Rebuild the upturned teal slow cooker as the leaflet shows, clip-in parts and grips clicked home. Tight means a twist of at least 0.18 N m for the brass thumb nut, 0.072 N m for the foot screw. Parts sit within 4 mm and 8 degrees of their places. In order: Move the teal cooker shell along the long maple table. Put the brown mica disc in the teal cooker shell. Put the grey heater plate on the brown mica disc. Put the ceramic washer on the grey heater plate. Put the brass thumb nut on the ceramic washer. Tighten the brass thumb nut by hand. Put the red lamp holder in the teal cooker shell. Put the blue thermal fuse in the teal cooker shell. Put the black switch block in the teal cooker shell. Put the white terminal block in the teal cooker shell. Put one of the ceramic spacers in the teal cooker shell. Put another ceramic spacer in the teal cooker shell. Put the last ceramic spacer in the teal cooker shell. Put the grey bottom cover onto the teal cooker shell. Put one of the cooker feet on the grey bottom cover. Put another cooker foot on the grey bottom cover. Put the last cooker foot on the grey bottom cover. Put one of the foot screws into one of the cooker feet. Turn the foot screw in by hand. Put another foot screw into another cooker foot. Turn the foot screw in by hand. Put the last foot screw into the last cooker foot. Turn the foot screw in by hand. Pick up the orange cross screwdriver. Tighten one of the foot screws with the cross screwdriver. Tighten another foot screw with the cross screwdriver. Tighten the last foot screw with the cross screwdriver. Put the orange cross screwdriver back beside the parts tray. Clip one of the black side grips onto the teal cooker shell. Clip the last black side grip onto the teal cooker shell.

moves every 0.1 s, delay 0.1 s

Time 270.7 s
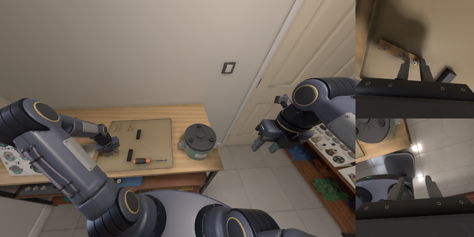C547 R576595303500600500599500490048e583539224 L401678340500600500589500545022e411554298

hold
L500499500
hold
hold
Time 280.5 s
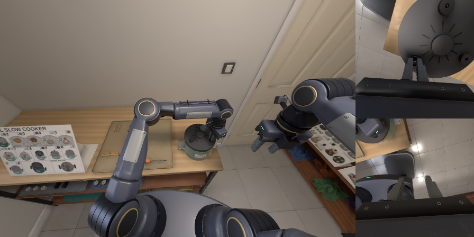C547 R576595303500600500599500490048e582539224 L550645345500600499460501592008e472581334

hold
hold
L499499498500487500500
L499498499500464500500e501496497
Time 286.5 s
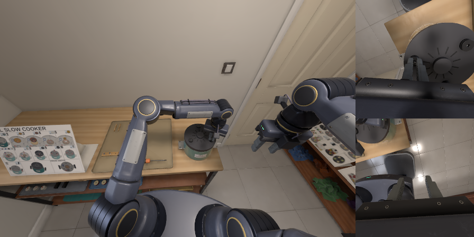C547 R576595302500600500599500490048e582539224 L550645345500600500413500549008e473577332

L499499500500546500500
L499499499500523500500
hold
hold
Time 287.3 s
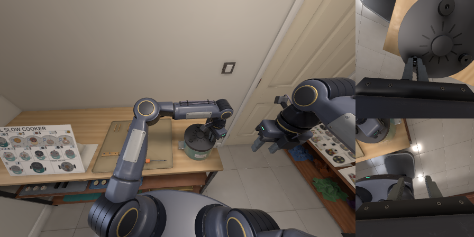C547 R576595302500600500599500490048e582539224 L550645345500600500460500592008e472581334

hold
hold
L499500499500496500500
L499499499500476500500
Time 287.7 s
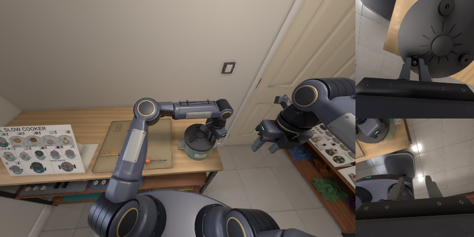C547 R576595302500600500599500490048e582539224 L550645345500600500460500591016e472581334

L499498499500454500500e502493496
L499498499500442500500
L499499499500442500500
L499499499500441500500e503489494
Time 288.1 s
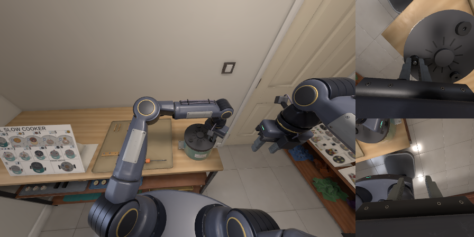C547 R576595302500600500599500490048e582539224 L550644345500600500417500556016e472578333

L499499499500441500500
L499499499500441500500
L499499500500441500500e503490493
L499499499500441500500
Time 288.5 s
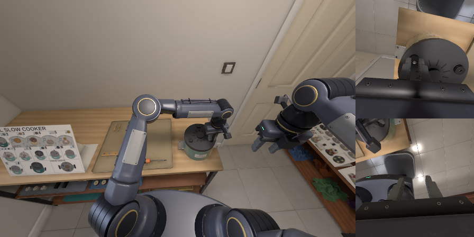C547 R576595302500600500599500490048e582539224 L550645345500600500404500473016e474573330

L499499499500442500500
L499499499500441500500
L499499499500441500500e504491492
L499499499500440500500
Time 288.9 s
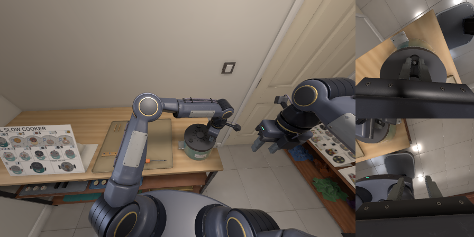C547 R576595302500600500599500490048e582539224 L550645345500600500458500409016e476568326

L498500499500440500500
L499499499500440500500
L499499499500440500500
L499499499500440500500e506492491
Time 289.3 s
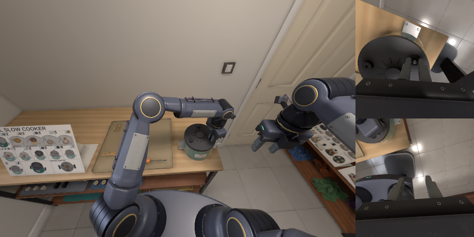C547 R576595302500600500599500490048e582539224 L550645345500600500543500410016e478564322

L499499499500440500500
L498499499500442500500
L499498499500440500500
L499499499500440500500
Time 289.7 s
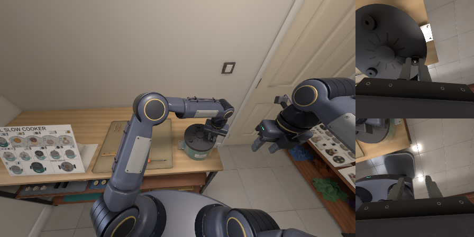C547 R576595302500600500599500490048e582539224 L550645345500600500597500474016e481560317

L499499499501442500500
L499499499501442500500e507494489
L499499499500441499500
L498500500500441499500
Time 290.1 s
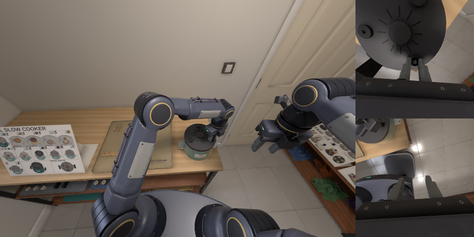C547 R576595302500600500599500490048e582539224 L550644345500600500581500558016e485556311

L499500499500444500484
L499500499500464500500
hold
L498499499500498500500
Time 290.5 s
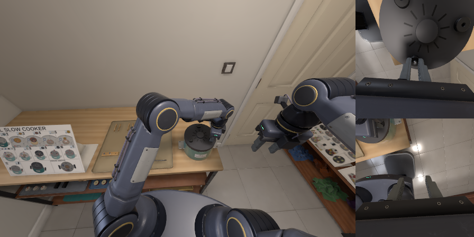C547 R576595302500600500599500490048e582539224 L550645345500600500522500598009e488554307

L498499499500504500500
L498499499500524500500
L498499499500546500500
L498499499500557500500
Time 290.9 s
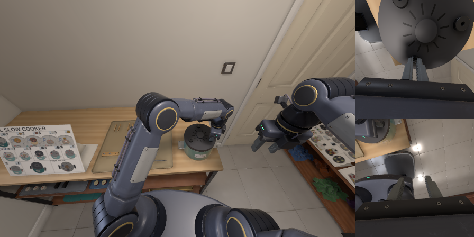C547 R576595302500600500599500490048e582539224 L550645345500600500542500591008e487555309

L498499499500560500500e489508516
L498499499500560500500
L498499499500559500500
L498499499500560500500
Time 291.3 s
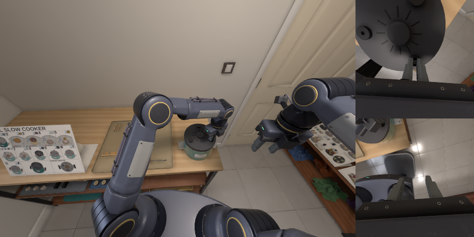C547 R575595302500600500599500490048e582539224 L550645345500600500593500537008e483557313

L498499499500558500500
L498499499500560500500e492511514
L498499499500560500500
L498499499500560500500
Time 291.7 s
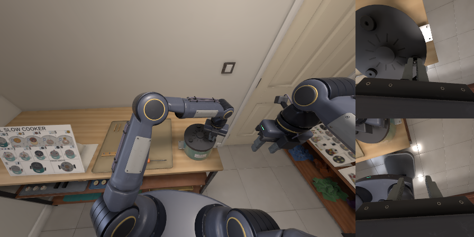C547 R575595302500600500599500490048e582539224 L550645345500600500588500453008e480561318

L498499499500560500500
L498499499500560500500
L498499499500560500500e494513513
L498499499501559500500
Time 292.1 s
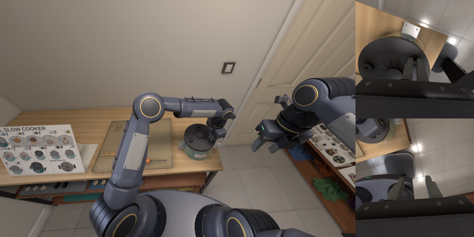C547 R575595302500600500599500490048e582539224 L550645345500600500520500402008e477565323

L498499499501560500500
L498499499500559500500
L498499499500558501500e497514510
L498499499500558501500
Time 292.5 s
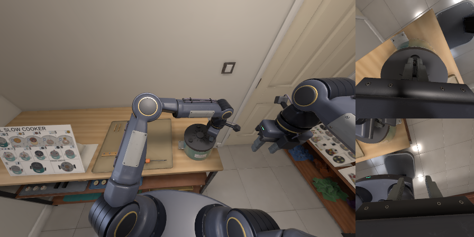C547 R576595302500600500599500490048e582539224 L550645345500600500437500422008e475570327

L498499499500559500500
L498499499500560500500
L498499499500560500500
L498499499500560500500e497514508
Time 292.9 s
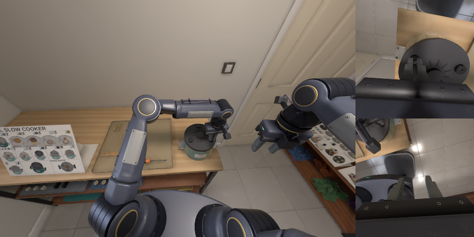C547 R576595302500600500599500490048e582539224 L550645345500600500400500497008e473575331

L498499499500558500500
L498499499500559500500
L498499499500556500500
L498499499500535500500
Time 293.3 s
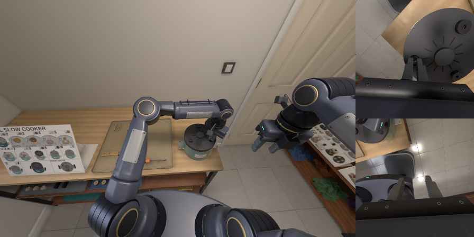C547 R576595302500600500599500490048e582539224 L550645345500600500434500575008e472579333

hold
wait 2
L499499499500500500510
L499499499500500500508
hold
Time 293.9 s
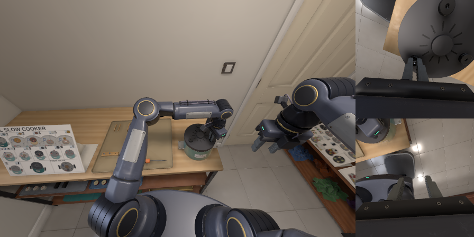C547 R576595302500600500599500490048e582539224 L550645345500600500460500592008e472581334

hold
hold
hold
L499499499500487500500e501501501
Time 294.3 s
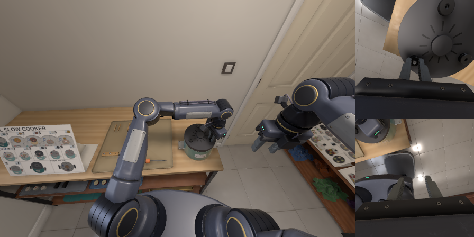C547 R576595302500600500599500490048e582539224 L550645345500600500460500592016e472581334

L499499499500464500500
L498499499500446500500
L499499499500440500500e502490494
L499499499500441500500
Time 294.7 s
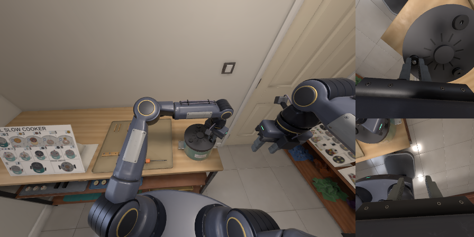C547 R576595302500600500599500490048e582539224 L550645345500600500417500556016e473578332

L499499500500441500500
L499499499500442500500
L499499499500441500500e503490494
L499499499500441500500
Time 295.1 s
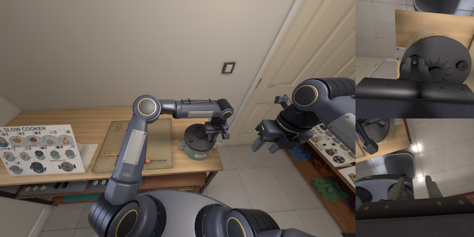C547 R576595302500600500599500490048e582539224 L550645345500600500401500483016e474574330

L499499499500442500500
L499499499500441500500
L499499499500441500500e504491492
L499499499501442500500
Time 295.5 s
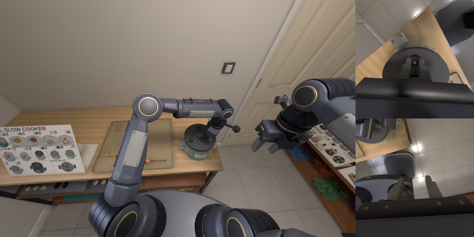C547 R576595302500600500599500490048e582539224 L550645345500600500450500414016e475569327

L499499499500440500500
L499499499500441500500
L498499499500440500500e505491491
L499499499500441500500
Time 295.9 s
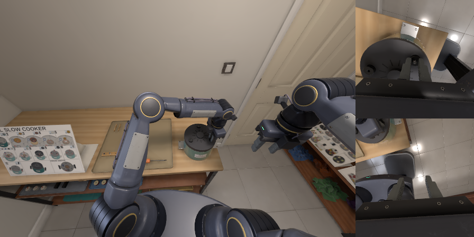C547 R576595302500600500599500490048e582539224 L550645345500600500543500410016e478563321

L499499499500441500500
L499499499501441500500
L499499499500441500500
L499499499500440499500e506493490
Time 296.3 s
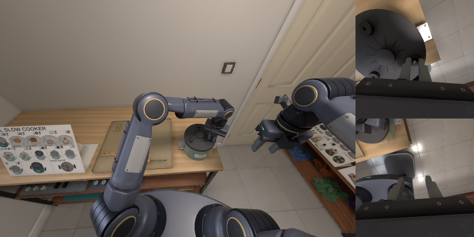C547 R576595302500600500599500490048e582539224 L550645345500600500593501464016e481560318

L499499500500440499500
L498499499500442500500
L499499499500441500500
L499500499500441500500
